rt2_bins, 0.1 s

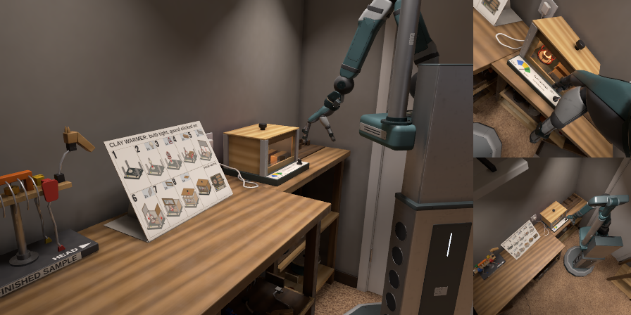R 276 292 163, -10 -12 -99, 62 77 -16, 96, tips 15 -13 123, 21 106 124, 4 106 126. Base. Camera -1062 800 471, 96 -12 -27, -12 -99 0

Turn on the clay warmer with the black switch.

0 128 128 128 128 128 128 0 128 128 128 128 128 128 128 128 128 128 128 128
